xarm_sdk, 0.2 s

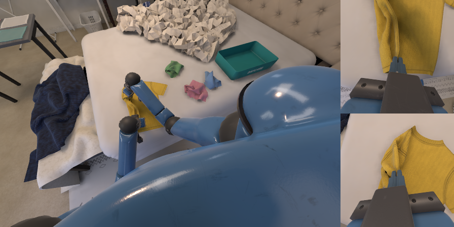R 651 -6 60, 41 21 -89, 45 -89 0, 3. L 427 10 48, 43 -14 -89, -32 -95 0, 3. Base. Camera 88 -29 691, 42 -22 -88, -45 -89 0
right.set_servo_cartesian([650.5, -6.3, 60.4, -180.0, -27.5, 26.7])
right.set_gripper_position(29)
left.set_servo_cartesian([426.8, 10.0, 47.9, -179.9, -26.7, -18.4])
left.set_gripper_position(23)
base.move(0.0, 0.0, 0.0)

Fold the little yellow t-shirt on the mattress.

right.set_servo_cartesian([654.8, -0.2, 76.0, -180.1, -28.2, 25.8])
right.set_gripper_position(44)
left.set_servo_cartesian([422.0, 22.6, 60.9, -180.2, -28.1, -16.8])
left.set_gripper_position(40)
base.move(0.1, 0.0, 0.0)
